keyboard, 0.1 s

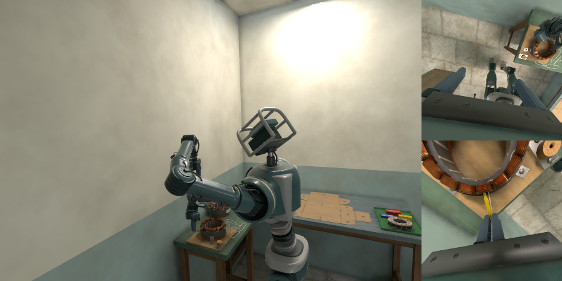R -140 702 1354, -1 100 0, 46 1 -89, 5. L -105 324 1049, 0 100 0, 49 0 87, 110. Base. Camera 791, -1 11 99, 100 5 0

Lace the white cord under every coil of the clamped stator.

R> a10 s4 e1 x5
